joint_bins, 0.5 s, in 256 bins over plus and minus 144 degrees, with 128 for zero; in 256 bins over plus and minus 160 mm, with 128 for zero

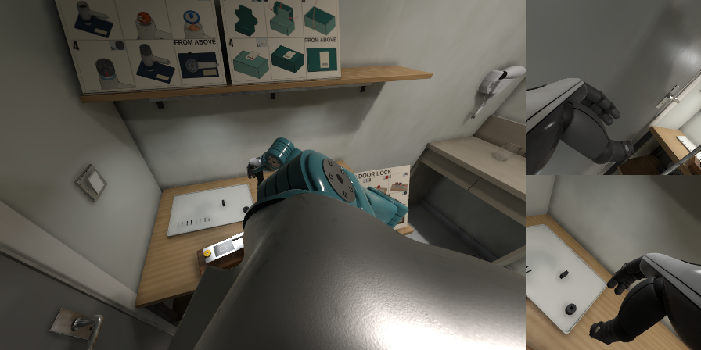R joints -49 28 59 132 39 -71 40, 197 -565 1093, 11 4 -99, 61 -79 4, 57, tips 15 10 125, 24 83 125, 7 83 125. L joints -40 -5 42 86 115 -83 -42, 117 267 950, 34 -92 -18, -94 -35 -1, 38, tips 15 -20 124, 21 -74 125, 4 -74 125. Torso joints 491. Base. Head -76 40. Camera 43 -82 1557, 19 -74 -65, -97 -25 0

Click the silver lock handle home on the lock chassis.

128 128 128 128 128 128 128 152 128 128 128 128 128 128 128 128 128 128 128 128 128 128 128 128 103 128 128 128 128 128 128 128 128 128 128 128 128 128 128 128
